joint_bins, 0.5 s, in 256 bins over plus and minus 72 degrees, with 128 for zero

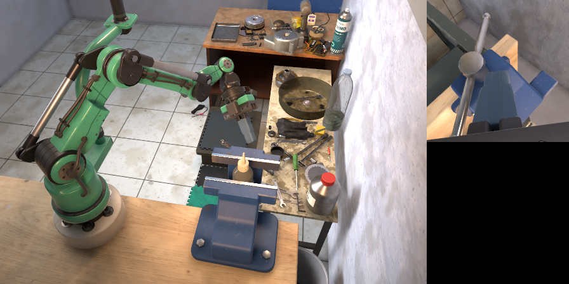R joints -55 53 129 -51 105 152, 320 225 91, 47 -65 -60, 79 0 62, 0. Camera 367 -325 654, -17 67 -72, 98 20 -4

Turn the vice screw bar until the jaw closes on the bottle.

120 133 156 130 134 133 0
